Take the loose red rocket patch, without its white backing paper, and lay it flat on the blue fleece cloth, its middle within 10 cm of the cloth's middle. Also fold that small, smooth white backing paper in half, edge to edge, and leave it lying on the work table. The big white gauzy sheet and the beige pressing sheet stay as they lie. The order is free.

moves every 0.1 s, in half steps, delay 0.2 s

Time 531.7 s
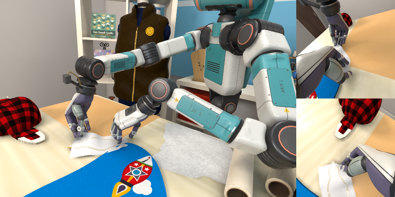C519 R450581375532581451425553539000t515542623i521556621m504550624r487548620l472550606e503521455 L487583381497597525599500514022t515471622i521434623m504434623r488434619l473431608e584556333

hold
Ri500495499
Lr500499500
Rt500509496m500496498
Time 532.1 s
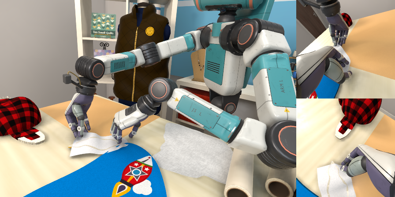C519 R450581375532581451425553539000t515541623i521554621m504549624r487548620l472550606e503521455 L487583381496597525599500514022t515471622i521434623m504434623r488434620l473431608e584556333

Rt503526487i498488495m501491495
Rt506540474i498480490m502487492 Lr499499500
Rt508544468i498476488m502485491
hold
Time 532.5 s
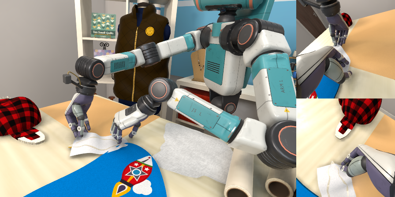C519 R450581375532581451425553539000t515542623i521553621m504549624r487548620l472550606e503521455 L487583381496597525599500514022t515471622i521434623m504434623r488434619l473431608e584556333

Rt508542469
R500498500
R500492500 L500496500
R499480498e510494494 L500484500e503486503
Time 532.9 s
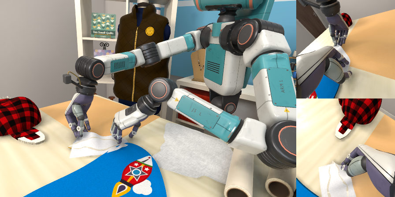C519 R450580375532581451425553539000t515544622i521553620m503549624r487548620l472550606e503521455 L487583381496597525599500514022t515471622i521434623m504434623r487433619l473431608e584556333

R500466500e519484488 L500468500501500502500e505472507
R503456501e519472488 L502456499e504462505
R501450502501500502500e514468492 L503448501r501501500e499462503
R500454500e514466492 L500452500e497464503
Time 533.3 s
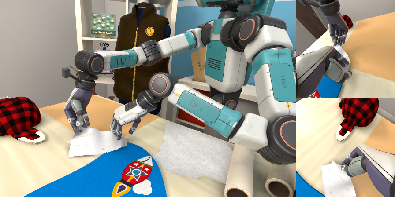C519 R450573375532581451425553539000t515544622i521553620m503549624r487548620l472550606e506517453 L488577381496597525599501514022t515471622i521434623m504434623r487433619l473431608e585551334

R502460499e513464490 L500458500e500464504
R502464499e513462488 L500464500e502464504
R500462500e511460491 L501462502e502464504
R500464500e511460491 L501464502e502464504
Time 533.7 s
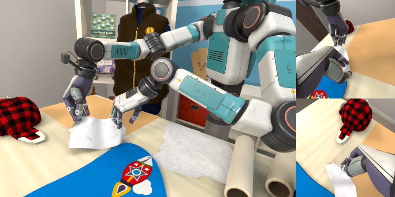C519 R450564375531581451424553539000t515544622i521553620m503549624r487548620l472550606e509509451 L487567381496597525599500514022t515471622i521434623m504434623r488434619l473431608e584543334

R500462500e511460491 L500462500e502464504
R500464500e511460491 L500464500e502464504
R502464499e511460491 L500464500e502464504
R501464502e510460492 L502462499e502464504
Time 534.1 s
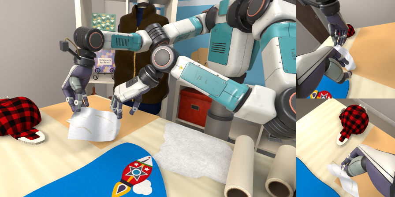C519 R449556375531581451424553539000t515544622i521553620m503549624r487548620l472550606e511500449 L487559381496597525599500514022t515471622i521434623m504434623r488434619l473431608e585535335

R501462502e510458492 L502462499e502464504
R500462500e509456490 L501462502e502462504
R502462499e511456489 L501462502e500462504
R500464500e510454487 L500464500e502462506
